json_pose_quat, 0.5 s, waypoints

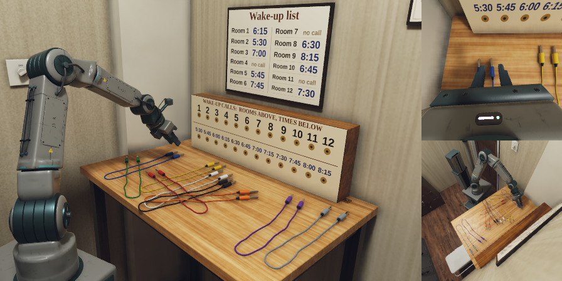R 671 39 74, 63 -14 -76, -21 -98 1, 29. Camera -378 -719 497, 83 47 -31, 49 -87 2
{"arm": {"position": [0.671, 0.039, 0.074], "rotation": [0.039, 0.933, -0.099, 0.344], "gripper": 0.029}}

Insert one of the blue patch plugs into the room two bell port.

{"arm": {"position": [0.677, 0.040, 0.015]}}
